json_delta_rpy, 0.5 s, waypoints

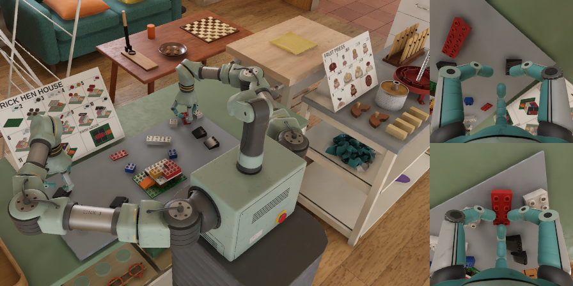R 629 -299 872, 0 0 -100, -81 -58 0, 23, tips 0 -19 133, 17 10 133, -16 10 133. L 532 316 951, 0 0 -100, 43 90 0, 32, tips 0 24 132, 21 -12 132, -20 -12 132. Base. Camera -456 632 1965, 53 -54 -65, -68 -73 6

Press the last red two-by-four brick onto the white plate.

{"right": {"position": {"x": -0.9, "y": 0.9, "z": 15.3}, "rotation": {"roll": 0.0, "pitch": 0.2, "yaw": -0.8}, "grip": 0.05, "thumb": {"thumb_x": 0.0, "thumb_y": 5.0, "thumb_z": -3.3}, "index": {"index_x": -7.5, "index_y": -4.3, "index_z": -4.2}, "middle": {"middle_x": 6.4, "middle_y": -3.9, "middle_z": -3.9}}, "left": {"position": {"x": 0.1, "y": -0.1, "z": -0.1}, "thumb": {"thumb_x": 0.0, "thumb_y": -0.1, "thumb_z": 0.0}, "index": {"index_x": -0.6, "index_y": -0.3, "index_z": 0.1}, "middle": {"middle_x": -0.1, "middle_y": 0.0, "middle_z": -0.1}}, "base": {"forward": -0.1, "left": 0.0, "turn_left": 0.0}}
